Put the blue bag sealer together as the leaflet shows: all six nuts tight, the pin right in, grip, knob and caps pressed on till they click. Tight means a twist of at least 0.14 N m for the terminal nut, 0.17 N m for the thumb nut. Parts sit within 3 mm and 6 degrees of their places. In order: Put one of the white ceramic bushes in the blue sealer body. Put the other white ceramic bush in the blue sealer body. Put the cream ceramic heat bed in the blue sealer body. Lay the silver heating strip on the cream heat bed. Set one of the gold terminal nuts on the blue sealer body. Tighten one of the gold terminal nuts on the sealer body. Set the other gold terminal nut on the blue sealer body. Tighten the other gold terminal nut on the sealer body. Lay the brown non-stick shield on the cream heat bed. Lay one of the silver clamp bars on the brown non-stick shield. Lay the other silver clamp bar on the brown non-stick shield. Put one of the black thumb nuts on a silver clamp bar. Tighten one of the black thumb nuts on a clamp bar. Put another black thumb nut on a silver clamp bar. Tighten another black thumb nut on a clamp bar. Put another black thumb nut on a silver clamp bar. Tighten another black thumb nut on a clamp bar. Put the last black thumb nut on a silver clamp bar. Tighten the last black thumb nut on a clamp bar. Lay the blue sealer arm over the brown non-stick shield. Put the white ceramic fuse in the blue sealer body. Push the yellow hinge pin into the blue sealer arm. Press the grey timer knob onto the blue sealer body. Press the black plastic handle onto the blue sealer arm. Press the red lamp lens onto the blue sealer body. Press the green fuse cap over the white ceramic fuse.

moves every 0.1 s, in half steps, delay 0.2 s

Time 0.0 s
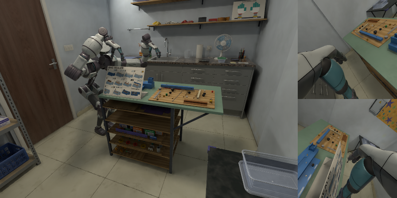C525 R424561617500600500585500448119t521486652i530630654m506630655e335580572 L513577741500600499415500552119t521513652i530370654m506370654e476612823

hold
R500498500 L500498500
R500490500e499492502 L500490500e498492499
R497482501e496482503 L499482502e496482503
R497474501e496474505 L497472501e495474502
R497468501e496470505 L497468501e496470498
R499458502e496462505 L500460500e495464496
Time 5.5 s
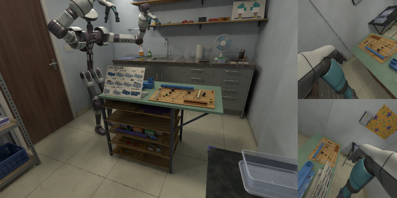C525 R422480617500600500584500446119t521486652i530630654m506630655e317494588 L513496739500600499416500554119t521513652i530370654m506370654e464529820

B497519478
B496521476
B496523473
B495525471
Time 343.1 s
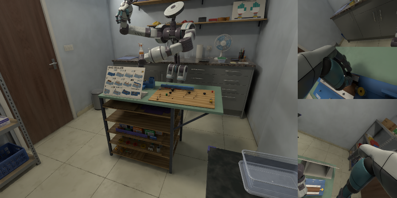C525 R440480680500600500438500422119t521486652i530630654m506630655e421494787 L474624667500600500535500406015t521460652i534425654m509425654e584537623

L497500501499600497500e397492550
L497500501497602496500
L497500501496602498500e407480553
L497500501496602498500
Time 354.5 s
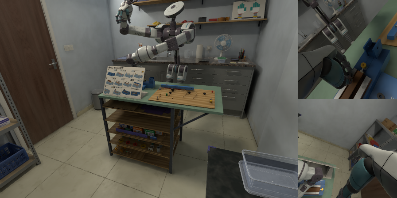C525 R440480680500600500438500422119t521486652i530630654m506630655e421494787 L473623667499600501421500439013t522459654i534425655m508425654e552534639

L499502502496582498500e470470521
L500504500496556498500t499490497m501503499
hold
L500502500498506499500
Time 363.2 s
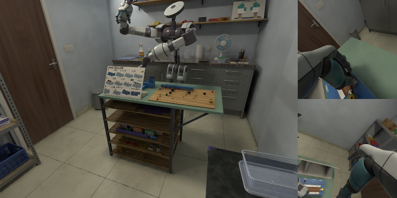C525 R440480680500600500438500422119t521486652i530630654m506630655e421494787 L474624668500600500579500439015t522460653i534425655m509422655e591522619

L496500498500542500500t500489497e488542505
L496500498500560500500t500488497i499504499m500506498
L496500498501576498500t499487497i499505499e453548519
L496502498501586498500t498493498i500503500m500504499
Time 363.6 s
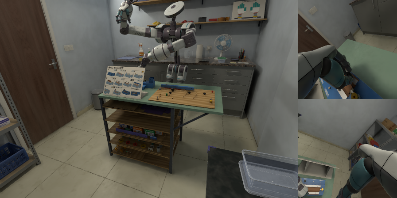C525 R440480680500600500438500422119t521486652i530630654m506630655e421494787 L474623667500600500568500427013t523459653i533426654m509424654e590527620

L496502500499594497500t498496499i500502500m500503499e413526535
L496502500499600497500e398512544
L495502502499606497500e390500551
L495502502499608497500
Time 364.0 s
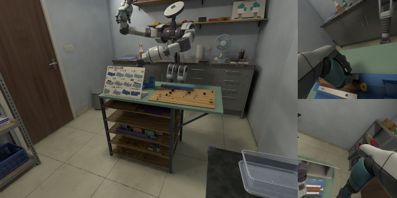C525 R440480680500600500438500422119t521486652i530630654m506630655e421494787 L474623667499600500513500401013t523458653i534426655m509423655e578536625

L495502502497610496500e398488557
L496502503497610496500e406478556
L496502505497610496500
L496502505496608498500t497494498e437472542
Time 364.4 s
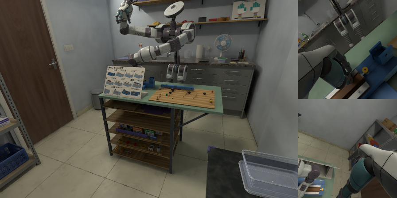C525 R440480680500600500438500422119t521486652i530630654m506630655e421494787 L474623667499600501439500420014t523459653i534426655m509424655e558536635

L498502504496600498500
L498502504496588498500e466468523
L498502504496562498500
L500502504498528499500
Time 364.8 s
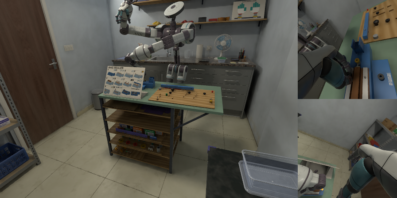C525 R440480680500600500438500422119t521486652i530630654m506630655e421494787 L473623667499600501401499485014t522459653i534425655m509424655e545530643

hold
hold
L501502503498498499500t498496499
L501500503498484499500t499498499i500501499m500501499
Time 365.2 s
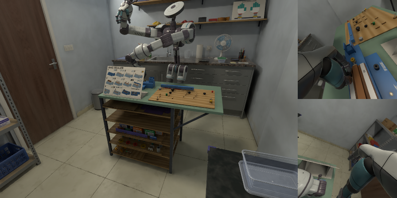C525 R440480680500600500438500422119t521486652i530630654m506630655e421494787 L473624667500600500401500513013t522458653i534425655m509424655e543527645

L501500503500466500500t501500500i500499500m500499500
L500500500500442500500t500501500e513518491
L500498500502422501500i500499500
L501500498502408501500t500501500i500499500m500498500e537526474
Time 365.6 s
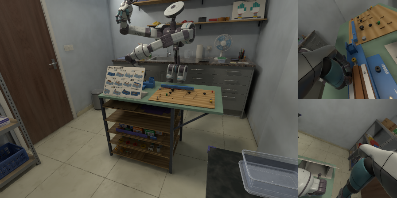C525 R440480680500600500438500422119t521486652i530630654m506630655e421494787 L473623667500600499400500501014t522459653i534425654m509423654e544529645

L502500496502400501500t500502500i500498500m500498500
L502500496502396501500t500504500i500495500m500496500e568520457
L504500497501396503500m500498500
L503498499501396503500e591510447
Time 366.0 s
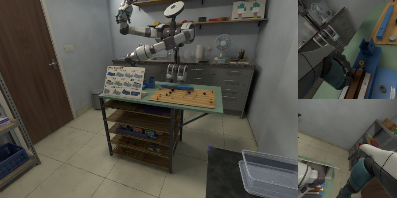C525 R440480680500600500438500422119t521486652i530630654m506630655e421494787 L473623667500600499420499440018t522461653i534423655m509421654e551534640

L504502500503396504500t500501500
L503500499503396504500e604500451
L503500499503398504500
L503496499502402505500i500501500e593476461
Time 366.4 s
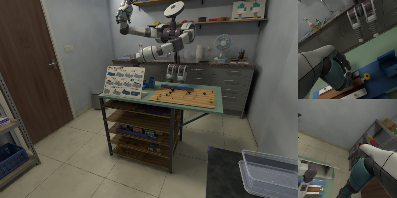C525 R440480680500600500438500422119t521486652i530630654m506630655e421494787 L474623667501600498484498401024t521464653i534419655m509419654e568536629

L505502503502408505500
L502500501502420505500e556454476
L501500498500432504500
L501500498501454503500
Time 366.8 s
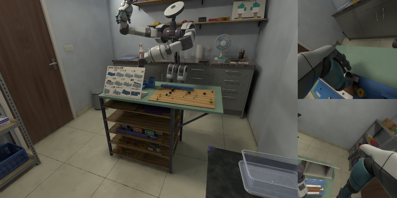C525 R440480680500600500438500422119t521486652i530630654m506630655e421494787 L474623667502600499553498415024t521464653i534420655m509419654e586531621

L501502503501480503500
L500502500
hold
hold
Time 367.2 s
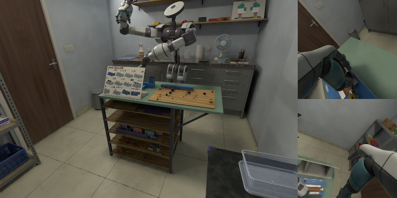C525 R440480680500600500438500422119t521486652i530630654m506630655e421494787 L474623668501600500579499439024t521464653i534420655m509419654e590523619

L502500501t500496500i500504500m500504500
Lt500495500i500505500m500505500
Li500505500m500505500
Lt500496500i500506500m500505500
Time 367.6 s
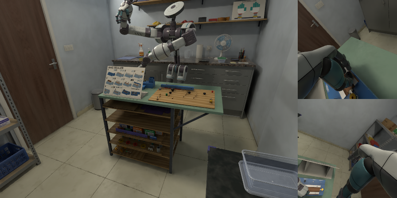C525 R440480680500600500438500422119t521486652i530630654m506630655e421494787 L474623667500600500579500439022t521463653i534421655m509420654e591522619

Lt500498499i499502499m500501499
Lt501492498i499503499m500503498
Lt501487496i499505498m500505497
Lt501491497i499504498m500504498
L500502500500508500500t500497499i499502499m500502499
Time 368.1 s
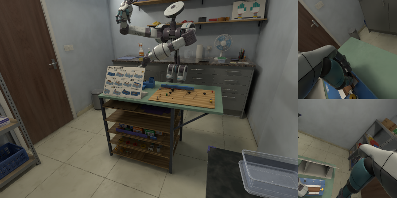C525 R440480680500600500438500422119t521486652i530630654m506630655e421494787 L474623667500600500579500439014t522459653i534425655m509424654e591522619

L499502502500524500500
L499502502500542500500e488542505
L499502502501560498500t500496499
L498502499501574498500e455548520
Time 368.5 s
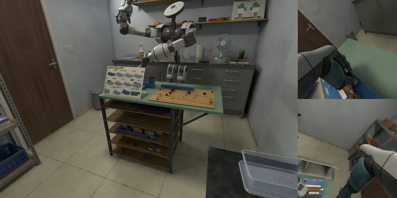C525 R440480680500600500438500422119t521486652i530630654m506630655e421494787 L474623667500600499571500430014t522459653i533425654m509424654e591525620

L498502499501586498500
L497502501501594498500m500502500e413526535
L497504501499600497500
L496502500499606497500e390500551
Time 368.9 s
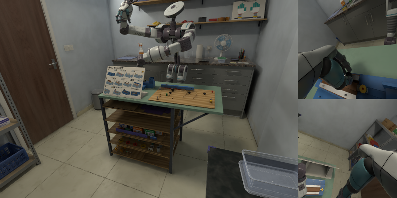C525 R440480680500600500438500422119t521486652i530630654m506630655e421494787 L474623667499600500522500403013t522459653i533425654m509424654e583535623

L496502500499608497500t499496499
L495502502497610496500e396486558
L496504503495610496500
L496502503495608497500e420474550
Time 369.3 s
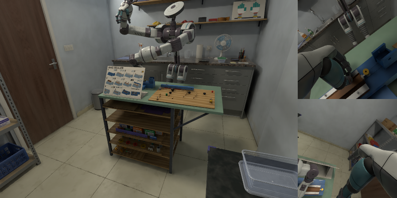C525 R440480680500600500438500422119t521486652i530630654m506630655e421494787 L474623667498600501448500415013t522459653i533425654m509425654e563537633

L499502502496608498500
L499502502496602498500e452466534
L499504502497588496500
L497502501496560498500
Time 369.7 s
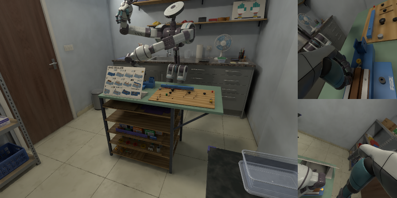C525 R440480680500600500438500422119t521486652i530630654m506630655e421494787 L474623667499600501403499477013t522458653i533425654m509425654e548532642

L500504500496528498500
hold
hold
L500500500500500500500
